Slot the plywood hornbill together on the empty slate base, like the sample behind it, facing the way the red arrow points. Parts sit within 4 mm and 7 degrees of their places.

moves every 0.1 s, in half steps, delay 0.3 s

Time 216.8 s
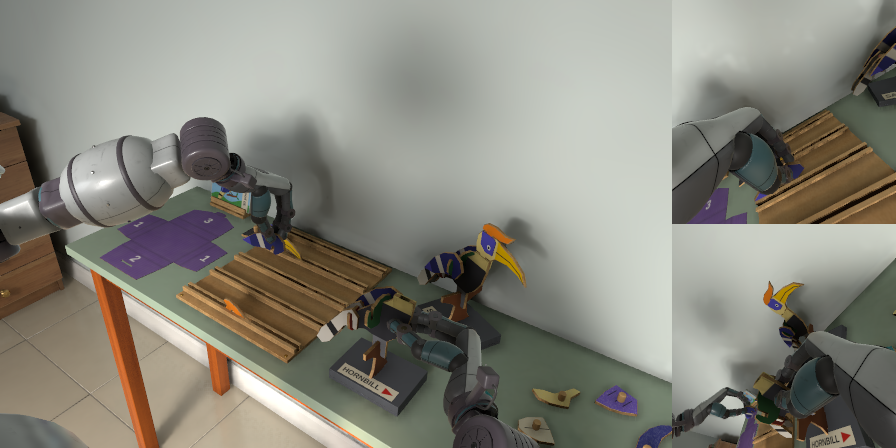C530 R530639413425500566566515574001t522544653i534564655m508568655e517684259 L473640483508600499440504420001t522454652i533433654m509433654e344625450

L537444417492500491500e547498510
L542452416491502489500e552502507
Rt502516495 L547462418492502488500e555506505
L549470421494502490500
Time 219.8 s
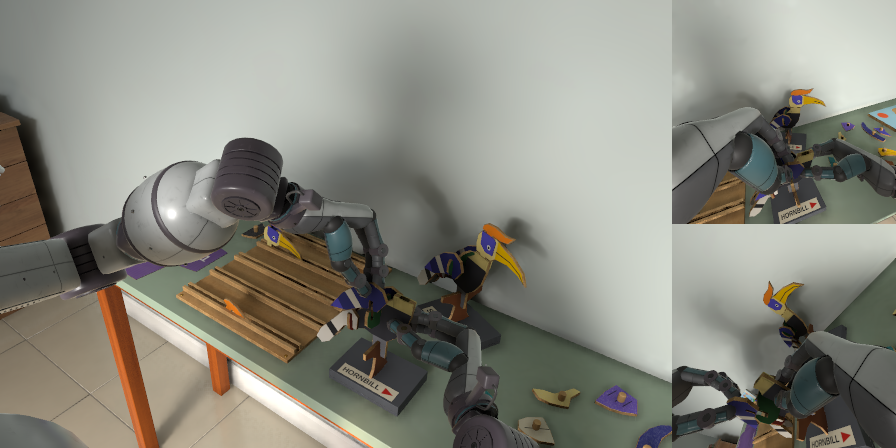C530 R530639413425500566566515574001t522544653i534564655m508568655e517684259 L515620415536591480440506420000t521454652i533433654m510433654e392635447

L500510500
hold
hold
hold
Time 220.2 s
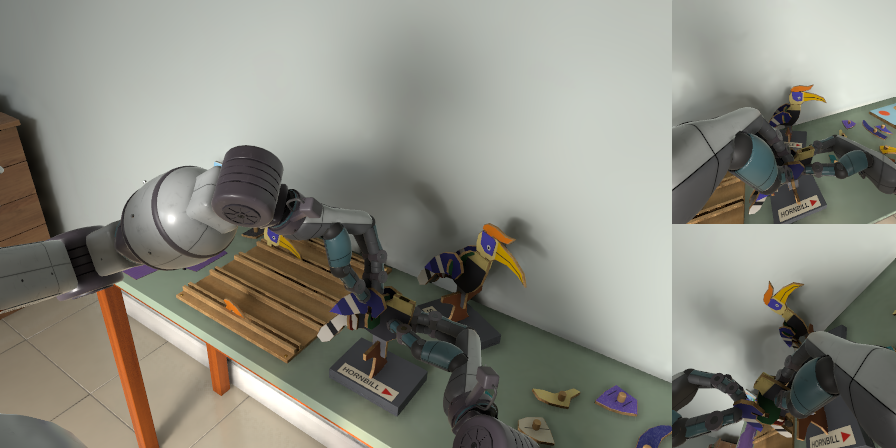C530 R530639413425500566566514574001t521544653i534564654m508568655e517684259 L515622415536591480440506420000t521454652i533433654m510433654e390636447

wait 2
L500504500m497513493
L500508500
L502510499503498501500
L501512497504496500500
Ri497489496m500494497 L501514497504496500500
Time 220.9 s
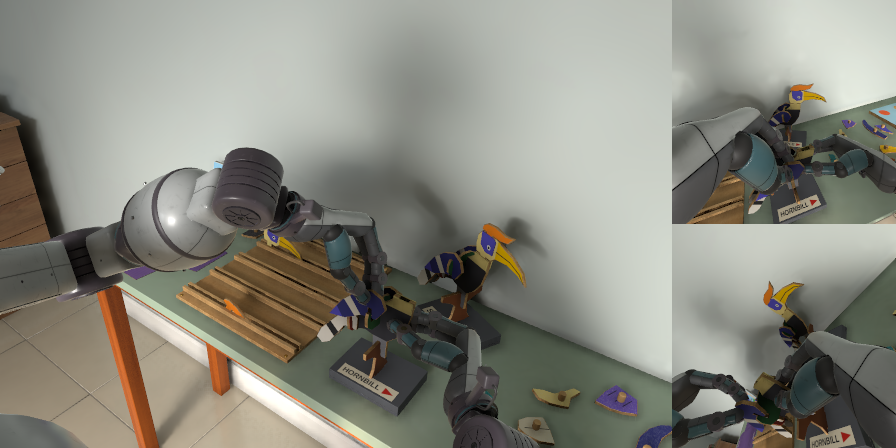C530 R530639413425500566566514574001t521544653i534564654m508568655e517684259 L515623415536591480440506420000t521454652i533433654m510433654e390636447

L499514498504498500500
L500512500503498501500
L500510500
hold
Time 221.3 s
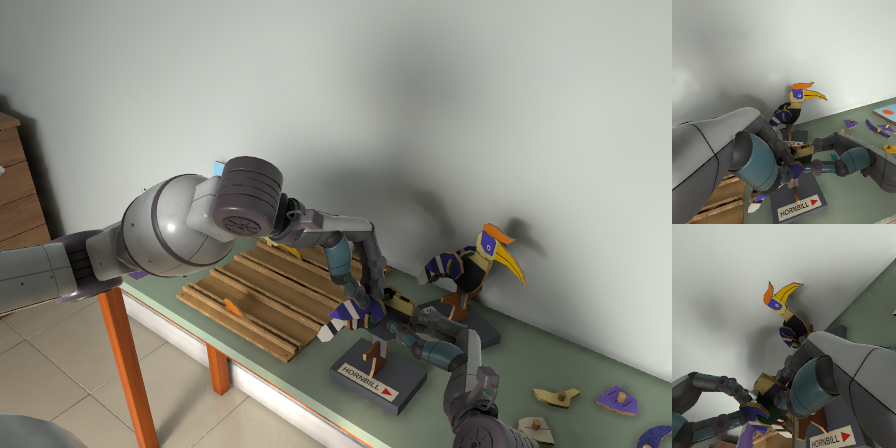C530 R530639413425500566566514574001t521544653i534563655m508568655e517684259 L515625414536592483442508419000t521454652i532433654m508433654e390637446

hold
hold
hold
hold
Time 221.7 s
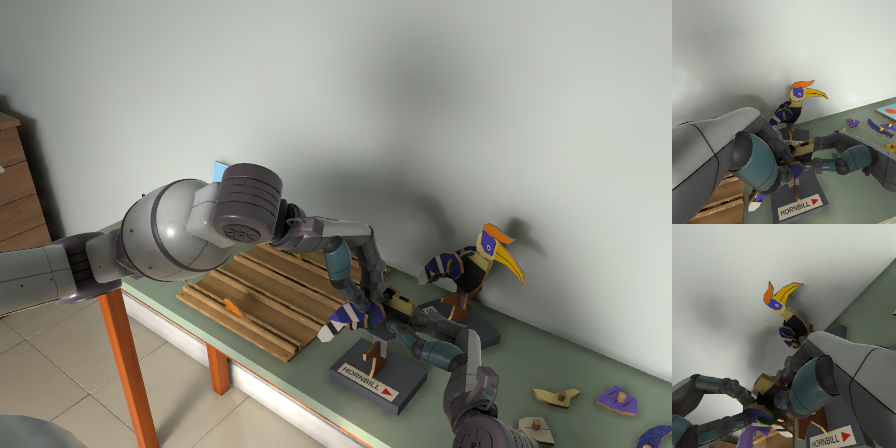C530 R530639413425500566566515574001t522544653i535563655m509568655e517684259 L515627414537592484442509419000t521454652i532433654m508433654e390638446

Lt501487496i499506498m500507497
Lt500499500i500501500m500501500
L500502500t500501500i500499500m500499500
L499500498
L498498497t500500499i500499499m500499499
L496496498t500500499i500499500
L496490500t500502500i500497500m500497500
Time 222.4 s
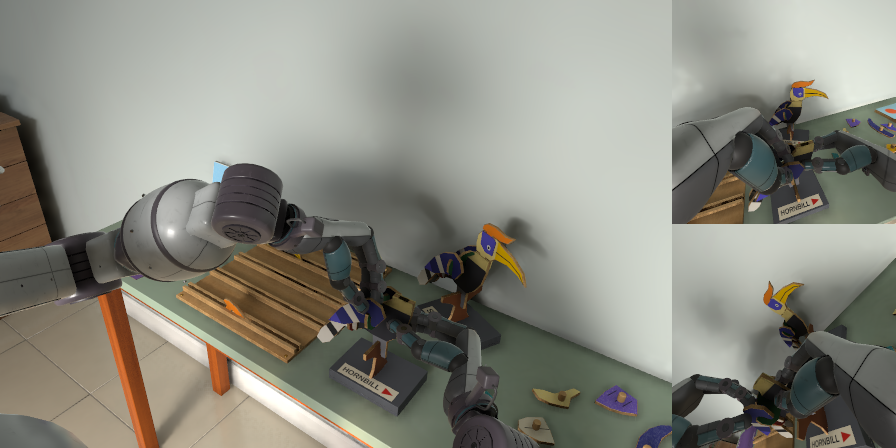C530 R530639413425500566566515574001t522544653i535563655m509568655e517684259 L515627414536592484442509419004t521456653i533432654m508432655e390638446

L496486500501500502500
L500482496505500511500
L506480491506500520500i500498500m500497500
L509482492506500520500i501498500m501497500
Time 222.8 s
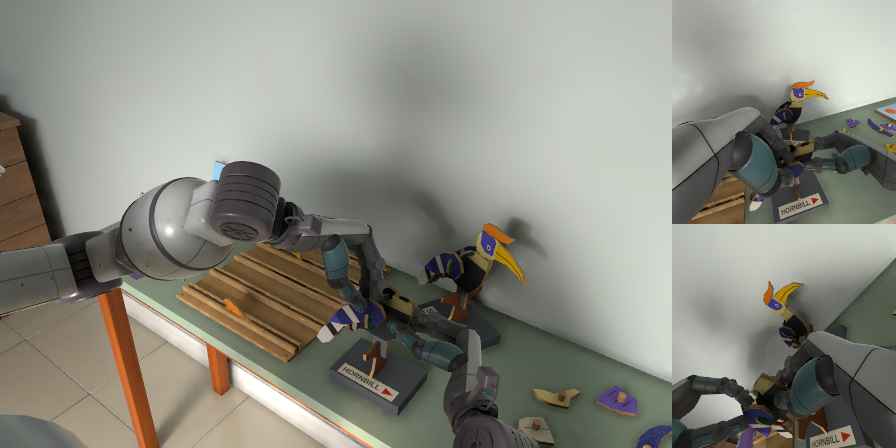C530 R530639413425500566566515574001t522544653i535563655m509568655e517684259 L514625414536592484443509419007t521457652i533429654m508430654e390637446

L507488493505500518500m501498500
Lt501500501
hold
L500500500
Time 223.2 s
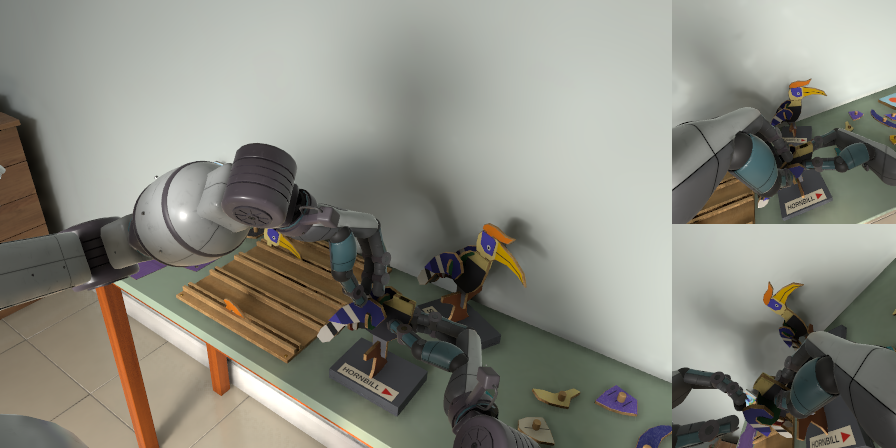C530 R530639413425500566566515574001t522544653i535563655m509567655e517684259 L515622413525596488442505419011t520458652i533427654m508426654e398631448

hold
Lt500501500
hold
hold
Lt500497500m500502500
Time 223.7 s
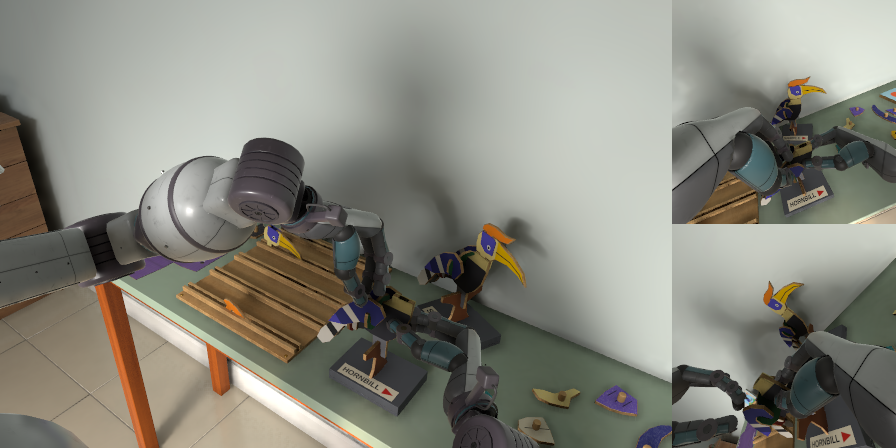C530 R530639413425500566566515574001t522544653i535563655m509568655e517684259 L515621412522597489442504419011t521458653i534426654m509426654e401629448

Lt500494500i500504500m500505500
hold
Lt500495500i500504500m500505500
Lt500495500i500504500m500505500
Li500504500m500505500
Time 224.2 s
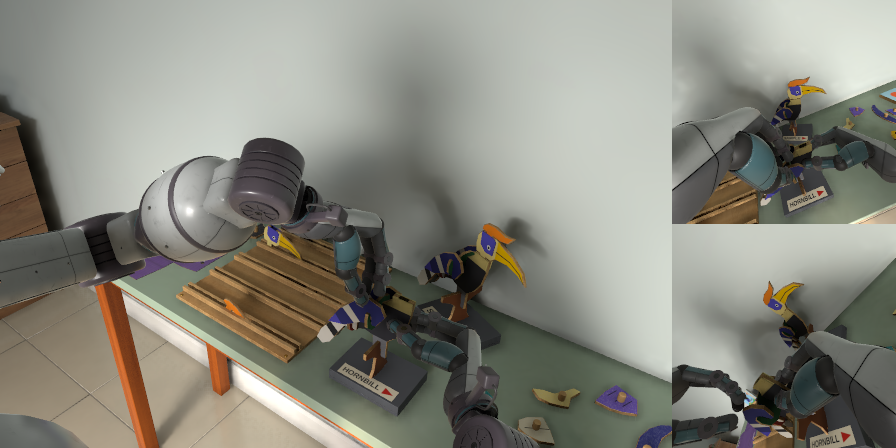C530 R530639413425500566566515574001t522544653i535563655m509568655e517684259 L515621412522597489442504419006t521455653i534428654m509429655e401629448

Lt500497500i500504500m500503500
L500502500502498499500t500497499i500501500m500501499
L497504499503498498500t501492497i499502499m500504498e494498502
L497508499502498496500t501487496i499504498m500506497e489500502
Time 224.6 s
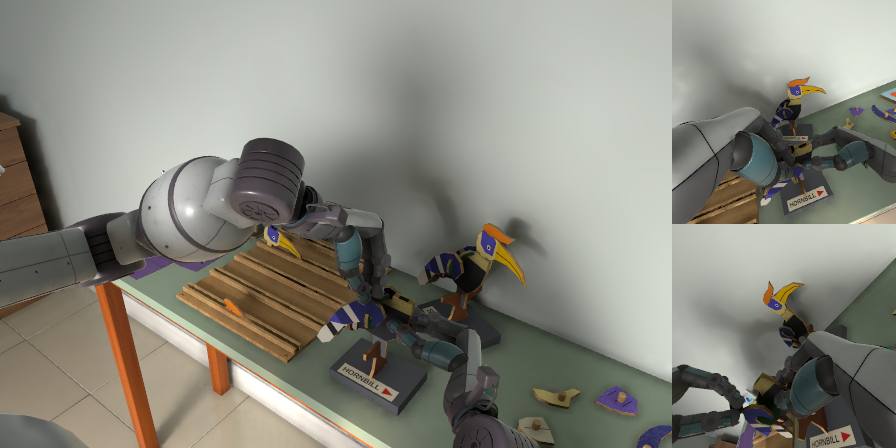C530 R530639413425500566566515574001t522544653i535563655m509568655e517684259 L515621412522597489442504419000t521450654i534433654m509435655e401629448

Ri496489495 L498510501t501485495i499506498m499507497
L501514502500502500500t500494498i500502499m499503498
L503514501499504503500t500498499i499500500m500501500
L503518501499504503500t500496499i499501500m500502500
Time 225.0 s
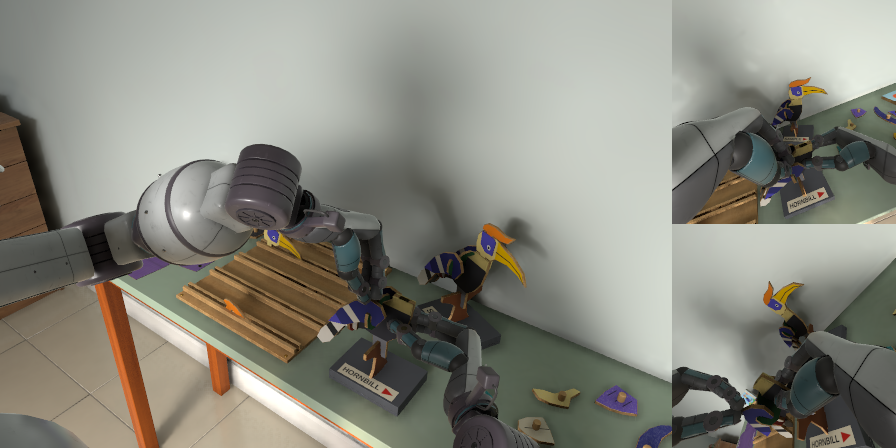C530 R530639413425500566566515574001t522544653i535563655m509568655e517684259 L515622412524597490443506418000t522447653i533434654m509436654e400628448

L500518500t501488496i499505498m500505498
L500518500t502482493i499508497m499507496
L500512500t501486495i499506498m499506497
L502508499t501485494
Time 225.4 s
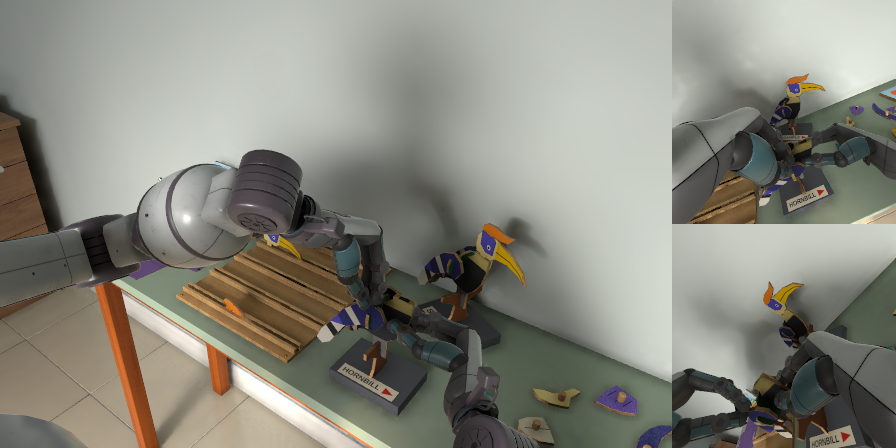C530 R530639413425500566566515574001t521544653i534563655m509568655e517684259 L515625412523597490441505420000t522448653i533434654m509437654e399629448

Lt501488496i498504498m500505498
Lt501493498i499502499m500502499
L501506502t500496499i500501500m500501500
Lt500495498i500501500
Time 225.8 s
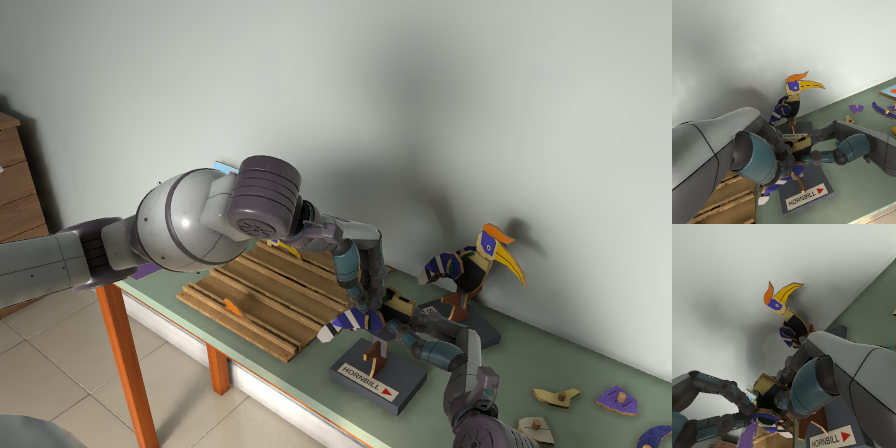C530 R530639413425500566566514574001t521544653i534563654m509568655e517684259 L514626412523597490441506420000t522446653i534435654m508437653e398631448

hold
Lt500494498
Lt501492497i499502499m500502499
Lt501491497i499503499m500503499
Lt501489497
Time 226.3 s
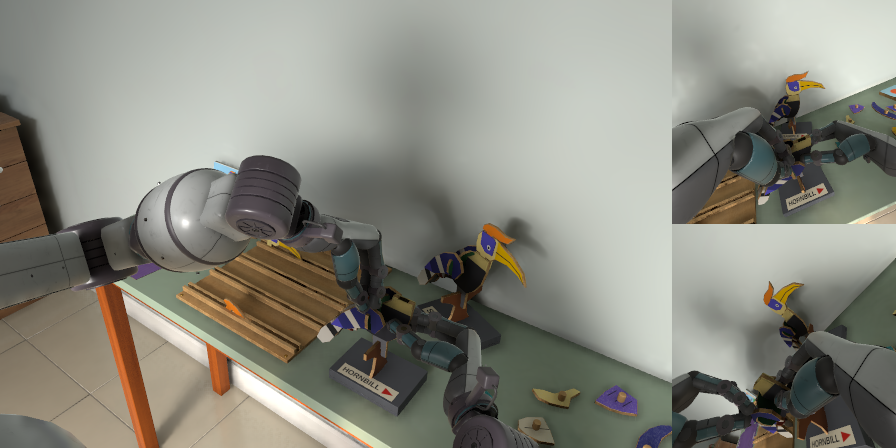C530 R530639413425500566566514574001t521544653i534563654m509568655e517684259 L514626412523597490441506420000t522447653i534435654m508437653e398631448

hold
L501502502t500497498i500498500m500498500
L501500502t500510500i501490501m500488501
L499494503t500518500i502484500m500486500
L497484502t499519501i501487501m500485501
L495472503i499490500m500487501
L493462504i499496500m500493501
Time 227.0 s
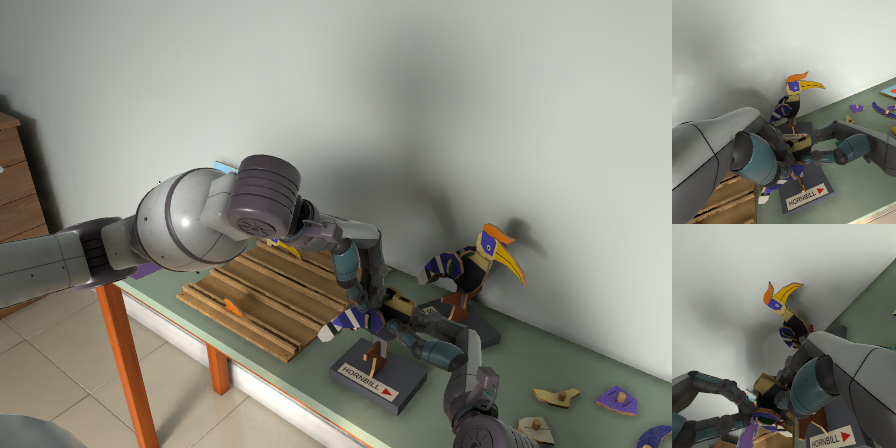C530 R530639413425500566566514574001t521544653i534563655m509568655e517684259 L514626412523597490441505420000t522448652i534432654m509435653e398631448

L490458511
L486458519e490474514
L479472537499500498500e468482516
L471488554498500497500e445498514
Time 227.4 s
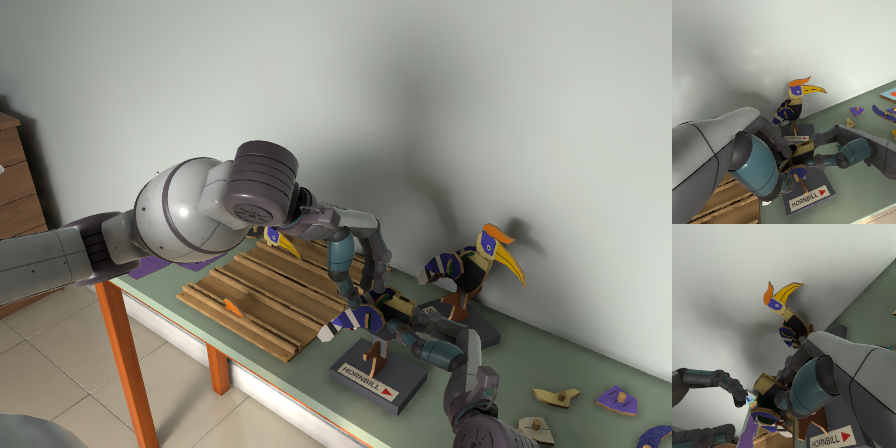C530 R530639413425500566566515574001t521544653i534563655m509568655e517684259 L513621413523597490441505420029t521466653i534417655m509417654e399628448

L463506576497500495500e421512510
L459518588496500493500e404518507
L455526593494500494500e400520503
L455528593494500494500e404520498
